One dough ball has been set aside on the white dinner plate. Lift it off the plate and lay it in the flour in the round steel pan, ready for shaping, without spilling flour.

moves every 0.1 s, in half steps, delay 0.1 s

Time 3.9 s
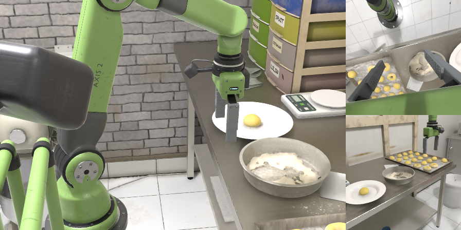C527 R528619466500600500487500599104

hold
R505504517501496497500
R512512547501490493500
R522520580502482488500
R527526602503478486500
R531530613504474485500
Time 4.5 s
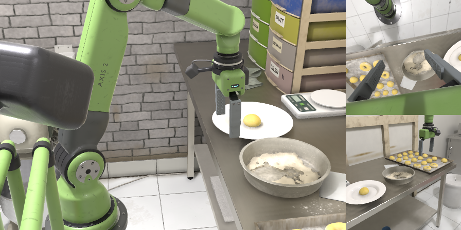C527 R531622476505600501479500598104

R532534619506474484500
R532534619508474483500
R533534621508474483500
R533536623508472483500
R532538619508472483500
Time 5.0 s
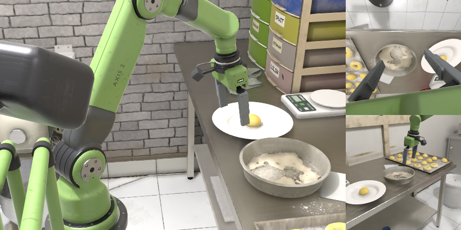C527 R539630505517598508458500591104

R534540618511474484500
R534540618511474484500
R536544618511474484500
R535546616513472486476
R536552613513472486500
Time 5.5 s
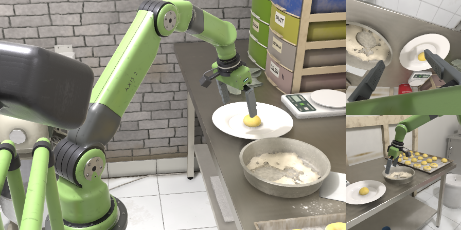C527 R547640533526594519440501580104

R537554610514472487500
R538558603512474488500
R538560593512476488500
R533558575511480491500
R526550554510484493500
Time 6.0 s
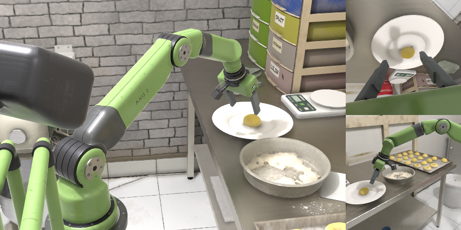C527 R555654558530589534424500565080

R518534531508488494500
R511518515
R505506507
hold
hold
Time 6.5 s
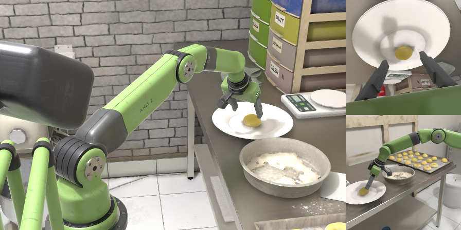C527 R558660564530587540420500559080

R503504501
R511520510505500496500
R518540523512500493492
R524554531515500489500
R526552535517500488486
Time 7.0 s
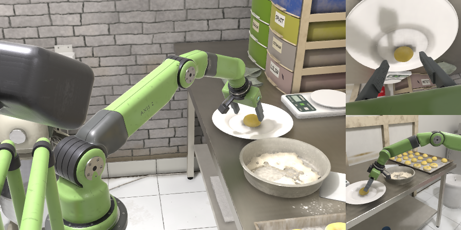C527 R560665567532584544420500559074

R522542530513500490500
R516528521510500493482
R510516513
R505510507501500497473
R503506503
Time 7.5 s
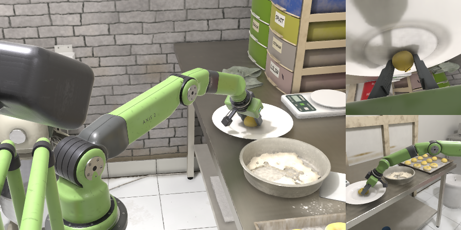C527 R565673572537578551420500559040

R502506504500500500500
R502504504500500500497
R501502502
R500492500500500500500
R500482500
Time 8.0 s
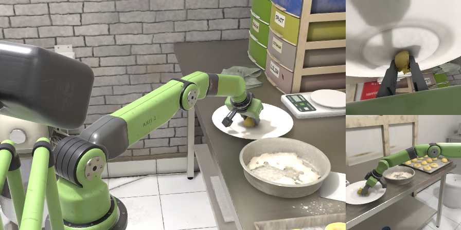C527 R565674573538578551420500560028

R501468497
R501456493
R502450488
R503454486
R502472488
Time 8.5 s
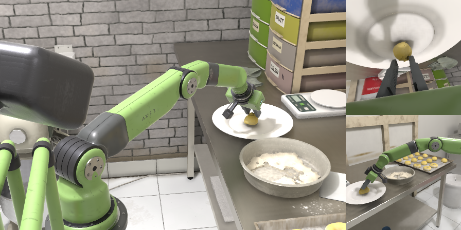C527 R565665571538577551420500559027

R502488495500500500503
hold
hold
hold
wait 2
R500500500500500500537
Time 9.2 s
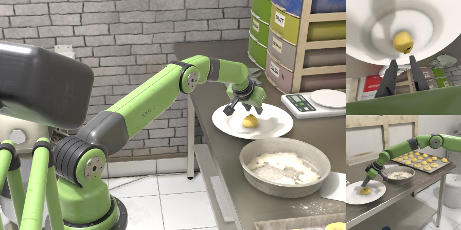C527 R565663570538577551420500559030

hold
hold
hold
hold
hold
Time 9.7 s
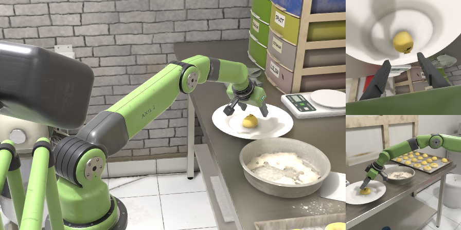C527 R565663570538577551420500559067

R494508496498500501500
R483522490497500503500
R476536489495500504500
R480546493493500505500
R489546500493500505493
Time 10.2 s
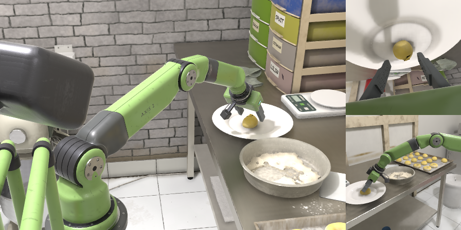C527 R562667569536579549420500560067

R500536504495500504500
R503520507496500502463
R504510505
R502506504500500500500
R503508503
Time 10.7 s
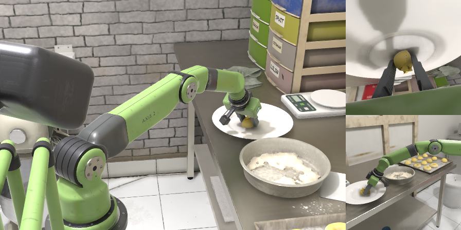C527 R562674570534582546420500560031

hold
hold
hold
R500500500500500500493
hold
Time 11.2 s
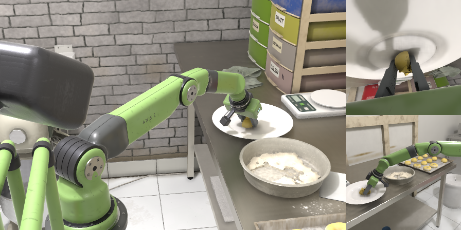C527 R562674570534582547420500560030

hold
hold
hold
R500492500
R500482500
R501466497
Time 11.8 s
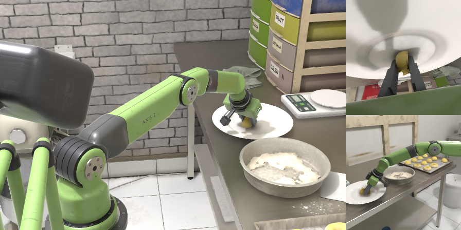C527 R562673570534582547420500560024

R502456495
R502452488
R503456486
R502472488
R502488495
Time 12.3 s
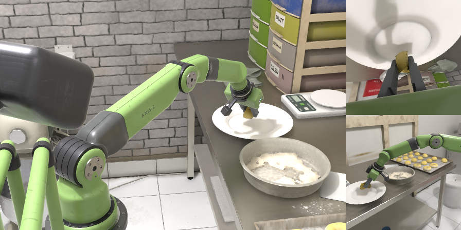C527 R563663568534581547420500560024

hold
hold
hold
R503486477499504503497
R509474450495508504500
R516464421492514506500
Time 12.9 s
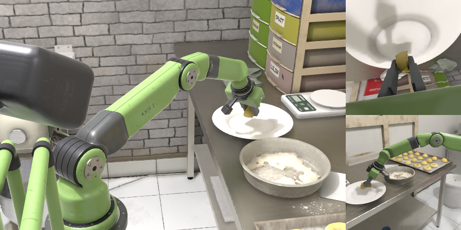C527 R563663566534582546420500560023

R517468403491516508500
R520470389489518509500
R518476385489518509496
R518484385489518509500
R519492383490518511500
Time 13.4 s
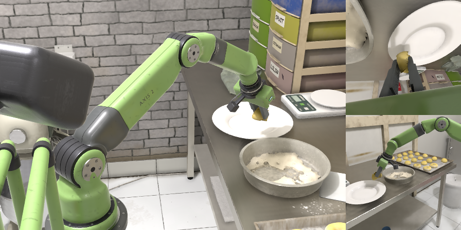C527 R568655540534588534430500571019

R520502385490518511500
R520510385491518510500
R519524387491518510500
R518540394491518510500
R515556409491514510500
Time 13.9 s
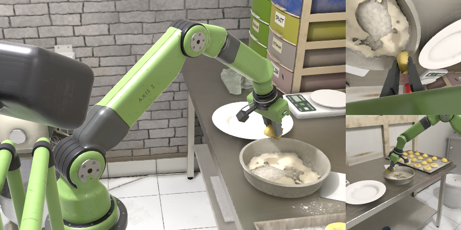C527 R572656515531592524440499580018

R511570425493512509500
R507570451
R504564470
R503546486
R501532493
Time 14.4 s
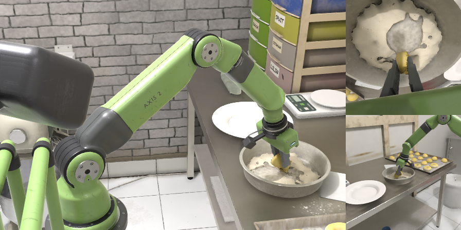C527 R574671499527595518447499585018

R499516498
hold
hold
hold
R500498500500500500520
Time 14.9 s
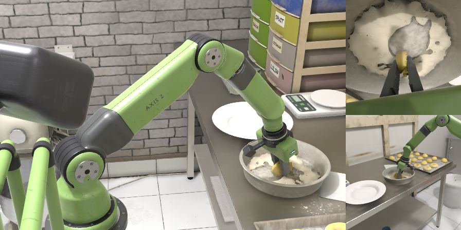C527 R574675498527595518447500585018

R500494500500500500538
R497490499
R497484499500500500540
R497472499500500500540
R497456499500500500540
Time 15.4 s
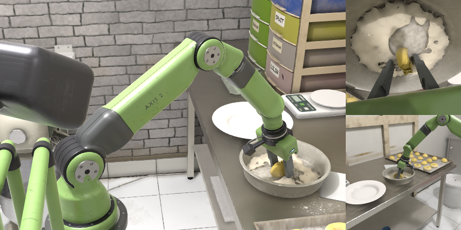C527 R574673498527595518447500585055

R497434499500500500534
R497416497
R495402498
R494402496
R494414496
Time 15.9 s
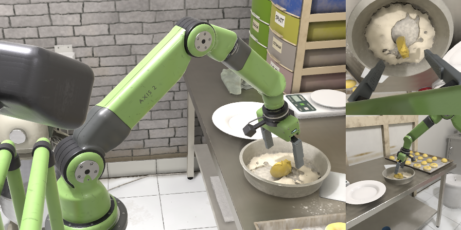C527 R573657498527595518447500585103

R494434496
R497462497
hold
hold
R500502500
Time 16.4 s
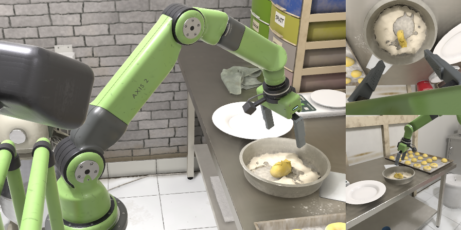C527 R572643497527595518447500585103

hold
hold
hold
hold
hold
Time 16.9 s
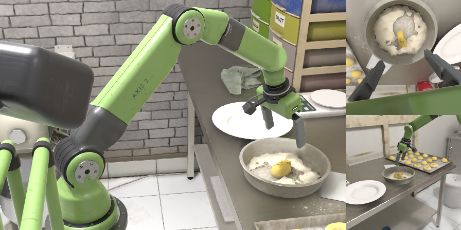C527 R572643497527595518447500585103

hold
hold
hold
hold
hold
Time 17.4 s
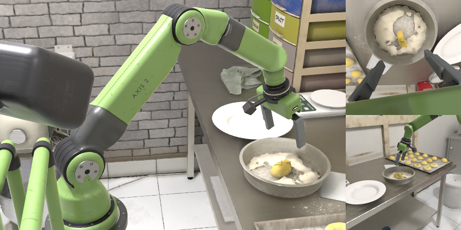C527 R572643497527595518447500585103

done
